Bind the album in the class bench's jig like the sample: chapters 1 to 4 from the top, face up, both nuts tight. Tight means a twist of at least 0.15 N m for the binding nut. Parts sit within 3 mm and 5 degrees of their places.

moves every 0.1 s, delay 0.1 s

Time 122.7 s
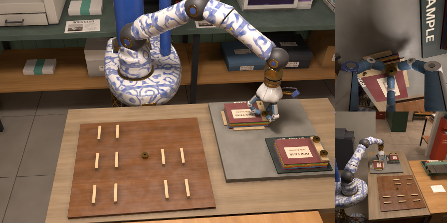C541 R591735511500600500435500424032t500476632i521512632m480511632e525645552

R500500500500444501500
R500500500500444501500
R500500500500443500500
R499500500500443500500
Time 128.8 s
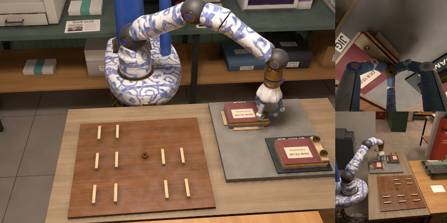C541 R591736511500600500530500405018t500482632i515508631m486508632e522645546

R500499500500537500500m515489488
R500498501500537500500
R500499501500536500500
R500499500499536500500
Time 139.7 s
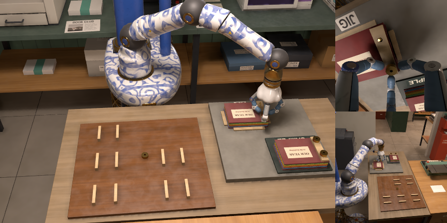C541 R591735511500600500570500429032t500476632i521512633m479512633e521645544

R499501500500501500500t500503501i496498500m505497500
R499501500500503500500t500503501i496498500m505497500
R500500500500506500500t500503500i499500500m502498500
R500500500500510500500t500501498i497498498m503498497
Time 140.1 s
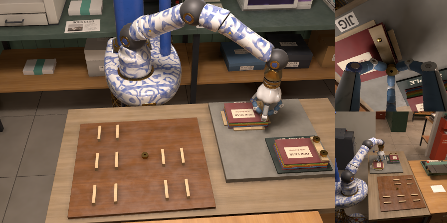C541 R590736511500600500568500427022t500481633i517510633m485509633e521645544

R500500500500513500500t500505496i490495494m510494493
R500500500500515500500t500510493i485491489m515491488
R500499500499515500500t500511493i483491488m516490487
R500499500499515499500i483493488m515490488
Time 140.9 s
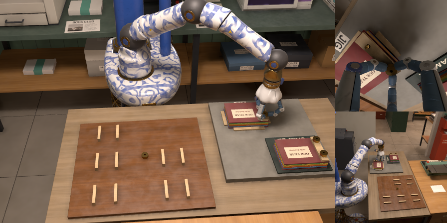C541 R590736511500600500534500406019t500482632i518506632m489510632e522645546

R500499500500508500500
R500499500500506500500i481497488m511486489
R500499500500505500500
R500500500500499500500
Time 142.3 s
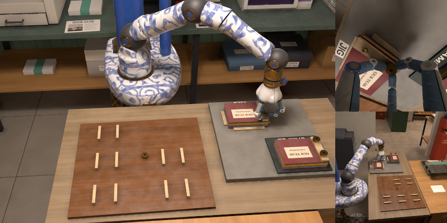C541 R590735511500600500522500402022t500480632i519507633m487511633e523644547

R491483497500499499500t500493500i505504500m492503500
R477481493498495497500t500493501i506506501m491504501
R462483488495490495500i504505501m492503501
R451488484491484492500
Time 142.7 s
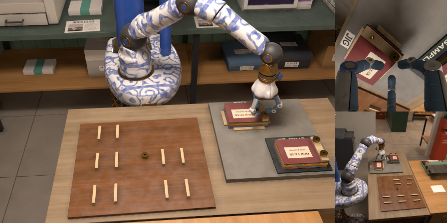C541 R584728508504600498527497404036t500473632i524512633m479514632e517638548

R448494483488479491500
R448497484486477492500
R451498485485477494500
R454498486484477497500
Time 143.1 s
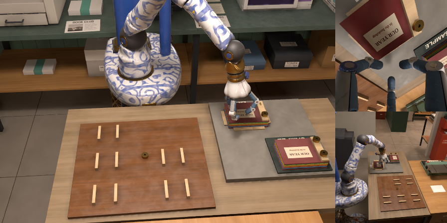C541 R562725500520596483553474419040t500472632i524513633m476514633e497621551

R456498486483477501500
R457499486484476504500
R458500486486476508500
R458501485490477512500
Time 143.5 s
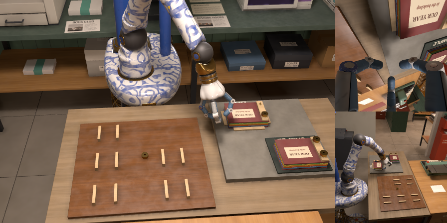C541 R543724493528591468577459452040t500472632i524513633m476514633e482614556

R458502485493477515500
R458502484496476516500
R458503484499476517500
R458503484502476516500
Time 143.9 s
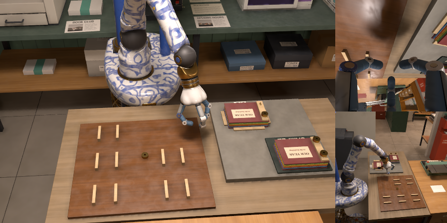C541 R527725487522592468594472483040t500472632i524513633m476514633e474613555

R458503484504476516500
R456504483506475515500
R454505482509475513500
R451505481511476511500
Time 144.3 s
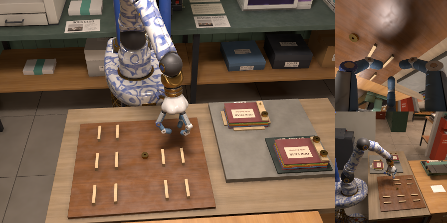C541 R505727479509598481597496524040t500472632i524513633m476514633e467615548

R449505480511477509500
R453508482510481506500
R460511485508486504500
R474513490504492502500
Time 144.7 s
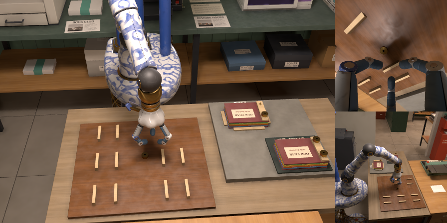C541 R484730471502600498585500552040t500472632i524513633m476514633e458622537

R487513495501497501500
R495507499
hold
R500500500
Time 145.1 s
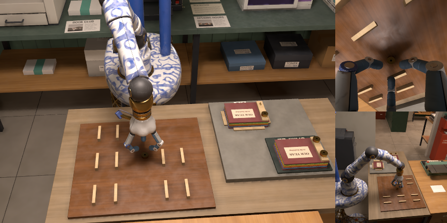C541 R479734469500600500582500557040t500472632i524513633m476514633e454626532

hold
hold
hold
R501505500
R501512500
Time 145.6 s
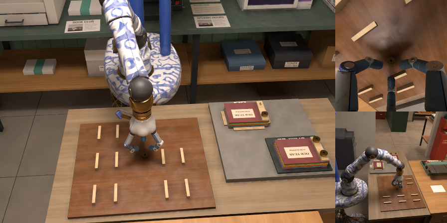C541 R479735469500600500583500556040t500472632i524513633m476514633e454626532

R501519499
R501522499
R501518500
R500513501
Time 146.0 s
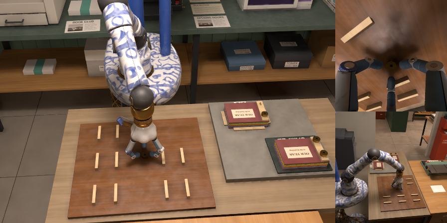C541 R479743469500600500583500556040t500472632i524513633m476514633e455629528

R500510500
R500508500
R500504500
hold
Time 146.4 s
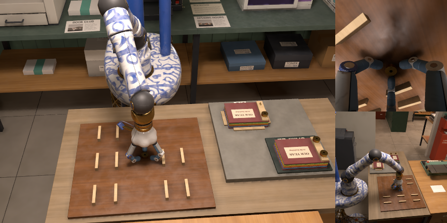C541 R479747469500600500583500556040t500472632i524513633m476514633e455631526

hold
Rt500507500i495498500m504497500
hold
Ri495498500m504497500
Rt500503500i495497500m505497500
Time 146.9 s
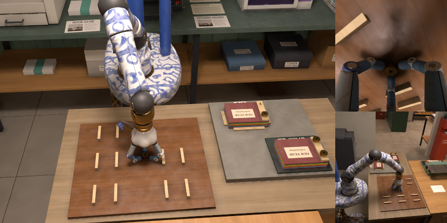C541 R479747469500600500583500556035t500476633i522513633m478513633e455631526

Ri495497500m505497500
Rt500502500i495497500m505497500
Rt500503500i495497500m505497500
Rt500500499i498499498m502499498
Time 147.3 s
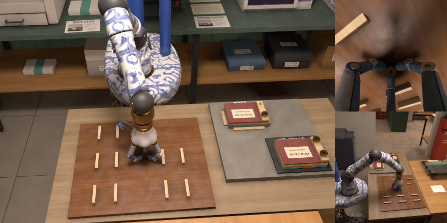C541 R479747469500600500583500556023t500480633i517510633m483510633e455631526

Rt500502498i496498496m504498496
Rt500503497i495497495m506497495
Ri495497497m505498497
hold
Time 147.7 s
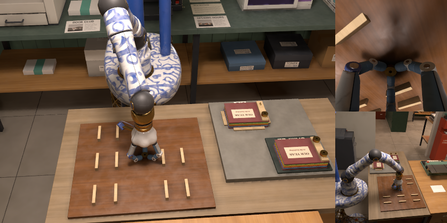C541 R479747469500600500583500556021t500480632i515509632m484508632e455631526

hold
R500495500
R500489500500499500500t500502499
R501480500500497500500
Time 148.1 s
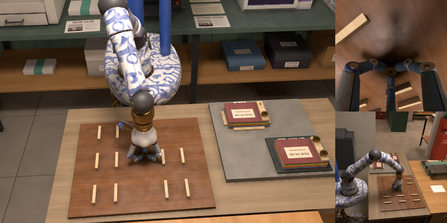C541 R479747469500600500583500556020t500481632i515509632m485509632e455631526

R504471502500495500500
R515469509500491500500
R528472516500485500500
R537483521500481500500
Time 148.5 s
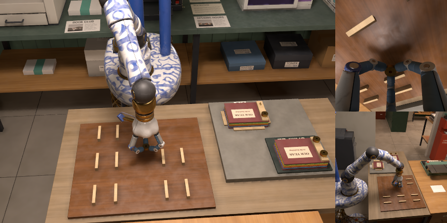C541 R482736470500600500578500563021t500480632i515509632m485508632e455625532

R543494524501479500500
R544500525501478500500
R544501525500476500500
R544500525500474500500
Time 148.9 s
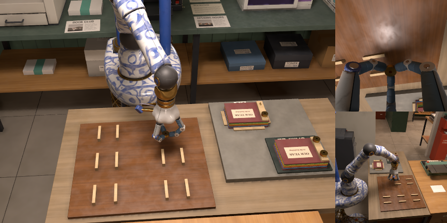C541 R500731481500600500554500584021t500480632i515509632m485508632e461622536

R545500525501473500500
R545500525501472500500
R544500525500472500500
R545500525500472500500
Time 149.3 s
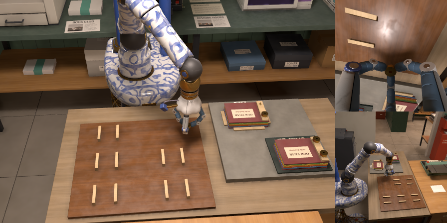C541 R519731492499600500516500599021t500480632i515509632m485508632e468623535

R544500524501472499500
R544500524501472499500
R544500525500472500500
R545500525500472500500
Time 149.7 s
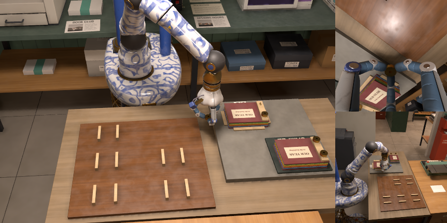C541 R539731504500600500473500596021t500480632i515509632m485508632e476626532

R545501525500473499500
R544501525500475499500
R544500526500477500500
R545500526500478500500
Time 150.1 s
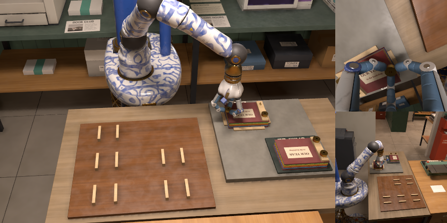C541 R558732515500600500437500577021t500480632i515509632m485508632e487632529

R544500524500480499500
R542500524500483499500
R539500523500486499500i496496497m504497498
R531500518500491499500
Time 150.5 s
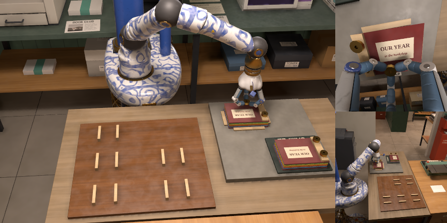C541 R577732526499600500416500555020t500480632i515509632m485508632e501639529

R520499511
R510499505
R503500502500500500500
hold
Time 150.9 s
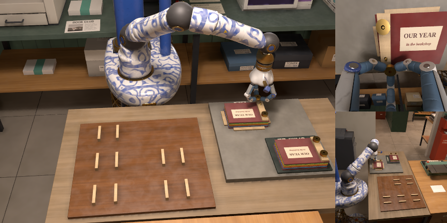C541 R587732532500600500412500548021t500480632i515508632m484508632e509644532

hold
R499499500500500499500
hold
hold
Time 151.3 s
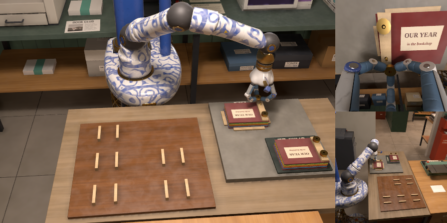C541 R587732532500600500412500548021t500480632i516508632m484508632e509644532

R500500500
R500500499t500504498i495497497m506498497
R502501496t500507496i491495494m509496494
R504501492m509495494
R505501490500500501500i490494494
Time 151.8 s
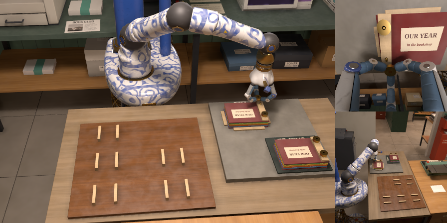C541 R587732531500600500412500548020t500481632i515508632m485508632e509644531

R505502491
R503503495500503500500
R501503498500506500500
R500501499499510500500
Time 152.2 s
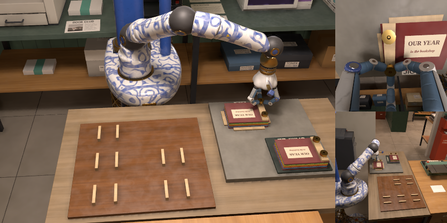C541 R589733528499600500413499549019t500481631i515508632m485508632e511647531

R501501500499515499500
R500501501500524499500
R499501502500534500500
R499501502500545500500
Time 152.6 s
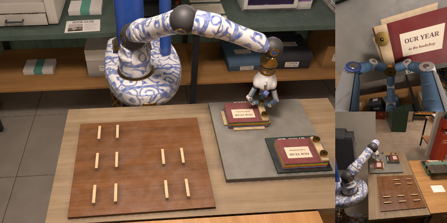C541 R590734528500600500428500569019t500481631i515508632m485508632e512646532

R499500501500553499500
R499500500500556499500
R499500499500557500500
R500500499500558500500
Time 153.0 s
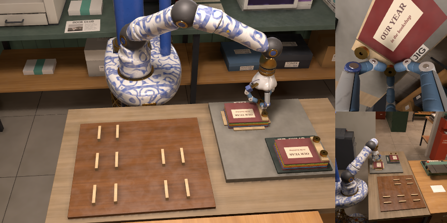C541 R589734528500600500495500600019t500481631i514508632m485507632e513643537

R501499499500558499500
R501499500500558499500
R501500500500558499500
R501499500500558499500
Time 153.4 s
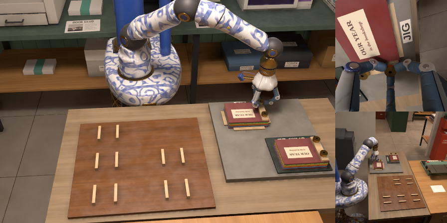C541 R590735528500600500573500568019t500481631i514508632m485507632e516640543

R500499500500557500500
R499500500500557500500
R500500500500558499500
R500499500500557499500
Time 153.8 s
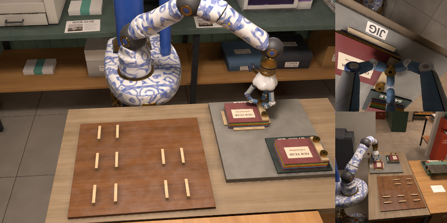C541 R590735528500600500599500487019t500481631i514508632m485507632e518638548

R499499499500557499500
R500499500500558499500
R500499500500557499500
R500500500500557500500
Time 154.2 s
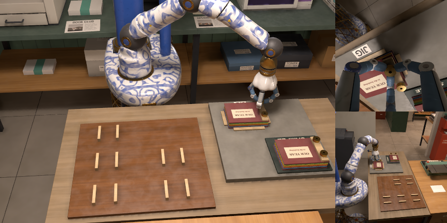C541 R590734528501600500553499415019t500481631i514508632m484507632e520637554

R499500499500558500500
R499499500500557499500
R499499500500557499500
R499500500500557500500
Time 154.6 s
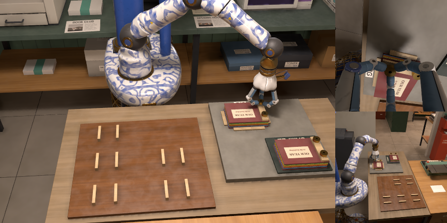C541 R590734527500600500469500405019t500481631i514508632m485507632e523637560

R499500500500558500500
R499500500500558500500
R499500500499558500500
R499499500499558500500
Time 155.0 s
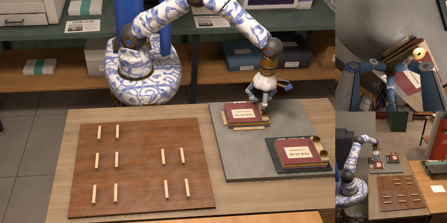C541 R590734527500600500412500453019t500481631i514508632m485507632e526638565

R499499501500553499500
R500500501500533499500
R500500500
hold
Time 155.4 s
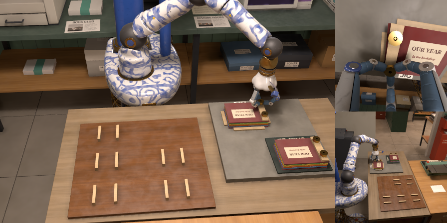C541 R589734528500600500405500531019t500481631i514507632m484507632e527639570

hold
R500500500500499500500t500503498i496497497m505498497
R500500500500495500500t500499500i499500500m501500500
R501500500500484500500i501500500m499500500
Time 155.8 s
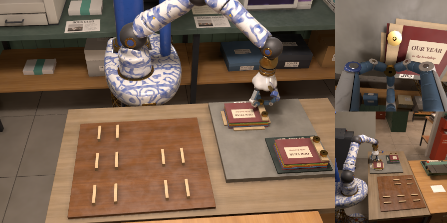C541 R589735528500600500406500533020t500480631i515507632m484508632e528639570

R501500500500471500500t500499500i501501500m499501500
R501501499500457500500t500498500i501501500m498501500
R501501500500447500500t500497499i502501499m498501499
R500500500500444500500t500497500i503501499m497502499
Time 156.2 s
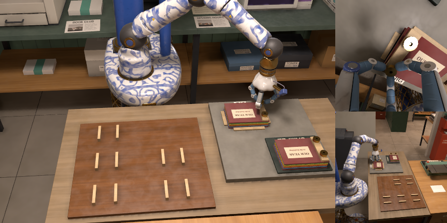C541 R590735528500600500402500482025t500478632i517509633m482509632e526639567

R500499500500443501500i503501499m497502499
R500499500500442501500i503502500m498502500
R500500500500442501500t500499501m499502501
R499500500500443500500i502502501
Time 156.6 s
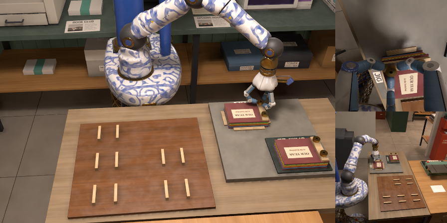C541 R590735528500600500441500419031t500476631i520510632m479511631e524638561

R500500500501443500500
R500500500500442501500
R500500500500442501500
R500500500500442501500
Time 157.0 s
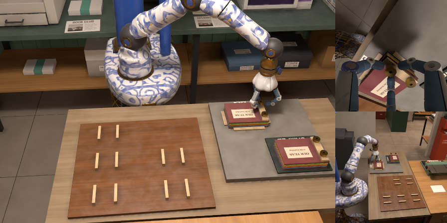C541 R590735528500600499536499407033t500475632i522512632m479512632e521637556

R499500499500443500500
R499500500501442500500
R500500500500442501500
R500500500500442501500
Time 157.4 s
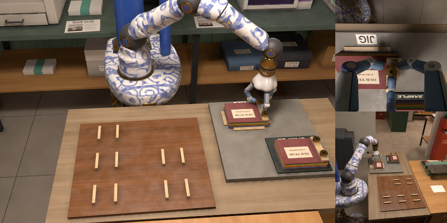C541 R590735528500600500590500457033t500475632i522512632m479512632e519638550

R500500501500443501500
R500500500500443500500
R500500500500443501500
R500500500500443501500
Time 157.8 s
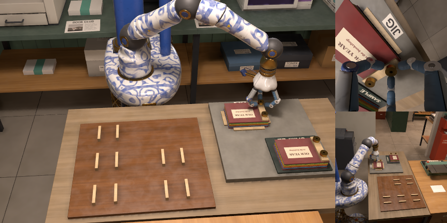C541 R590735528500600500586500552033t500475632i522512632m479512632e517640544

R500500500500442500500
R499500500500442500500
R499500500500443501500
R500500500500443501500
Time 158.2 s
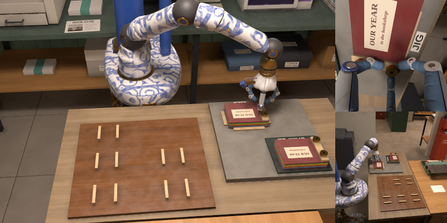C541 R590735528500600500525500597033t500475632i522512632m479512632e514642539

R500500500500442501500e495510485
R500499500500442500500
R500500500500443500500
R500500501500442501500
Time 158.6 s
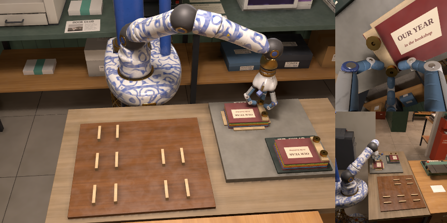C541 R590735527500600500434500575033t500475632i522512632m479512632e513646533

R500500501500446501500
R500500500500466500500
hold
hold
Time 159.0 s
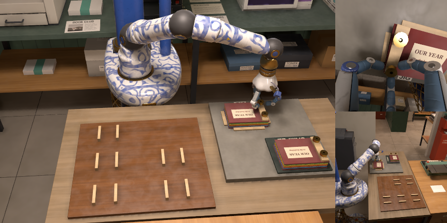C541 R590735528500600500403500523033t500475632i522512632m479512632e511649529

hold
Rt500506500i496498500m504498500
R500500500500502500500
R500500500500505500500i496498500m504498500
R500499501500511500500t500503500i496498500m504498500
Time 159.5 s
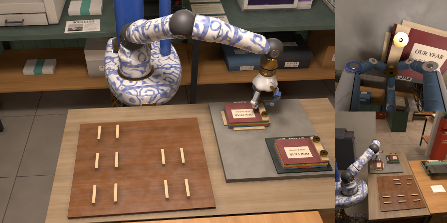C541 R590735528500600500403500523027t500480632i519511633m481511632e511649529

R499499501500528500500t500501498i495497497m504497497
R499500500500546499500t500505496i490495493m509494493
R500500500500554499500t500507495i488494492m511494492
R500499500500555500500
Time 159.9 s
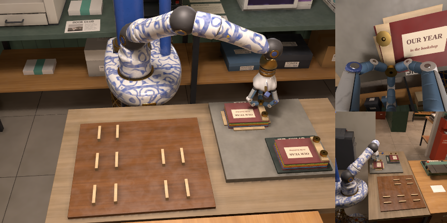C541 R590735528500600500427500568020t500482631i516508631m485509631e512647531

R500499500500555500500t500508496i488494493m511493494
R500499500500556499500m511493493
R500499500500556499500m510493494
R500499500500555500500t500506497i489496494m509494495
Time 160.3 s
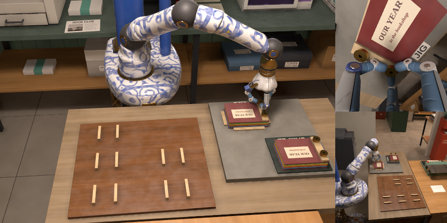C541 R590735528500600500502500600019t500482631i516508631m486509631e514643536

R500499500500556500500i491496495m507494495
R500499500500556499500t500505497i492497495m507495495
R500499500500556499500t500504498i492497496m506495496
R500499500500556500500i493497496m505496496
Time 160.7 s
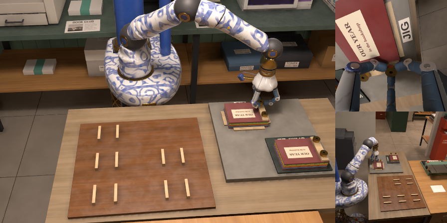C541 R590735528500600500577500564019t500482631i516508632m485509631e516640542

R500499500500555500500m505496497
R500499500500556499500t500504498i494498497
R500499500500555499500
R500499500500555500500
